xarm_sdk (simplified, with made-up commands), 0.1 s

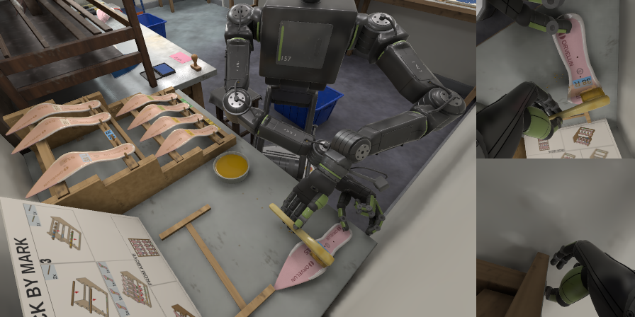R 592 214 816, 95 2 -32, 3 99 13, 40, tips 14 19 124, 24 74 125, 6 74 125, -10 40 66, -22 39 59. L 654 55 876, 89 -44 -13, 21 15 97, 3, tips 14 -41 122, 19 -57 125, 4 -61 125, -12 -62 120, -27 -65 109. Base. Camera 924 -16 1387, -65 -16 -75, -23 97 -1
right.set_servo_cartesian([592.3, 214.2, 816.4, 158.3, 69.6, 158.1])
right.set_gripper_position(356)
right.move_thumb(13.8, 19.1, 124.4)
right.move_index(23.7, 74.3, 125.4)
right.move_middle(6.2, 74.5, 125.1)
right.move_ring(-9.9, 40.2, 65.7)
right.move_little(-21.6, 39.0, 59.3)
left.set_servo_cartesian([654.3, 54.6, 875.6, 97.6, 12.9, 65.6])
left.set_gripper_position(29)
left.move_thumb(13.6, -40.6, 122.3)
left.move_index(19.4, -56.9, 125.5)
left.move_middle(4.4, -60.7, 125.3)
left.move_ring(-12.3, -62.5, 120.3)
left.move_little(-26.6, -64.6, 108.5)
base.move(0.0, 0.0, 0.0)

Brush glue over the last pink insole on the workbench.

right.set_servo_cartesian([592.1, 212.9, 810.6, 157.7, 68.7, 157.4])
right.set_gripper_position(378)
right.move_thumb(26.5, 16.8, 123.9)
right.move_index(23.8, 74.4, 125.4)
right.move_middle(6.2, 74.6, 125.1)
right.move_ring(-9.9, 40.2, 65.6)
right.move_little(-21.4, 39.0, 59.2)
left.set_servo_cartesian([645.4, 30.6, 872.4, 101.0, 11.4, 66.3])
left.set_gripper_position(0)
left.move_thumb(17.9, -58.9, 114.4)
left.move_index(19.5, -42.8, 119.9)
left.move_middle(4.5, -59.1, 124.6)
left.move_ring(-12.0, -57.2, 118.4)
left.move_little(-26.9, -64.9, 108.6)
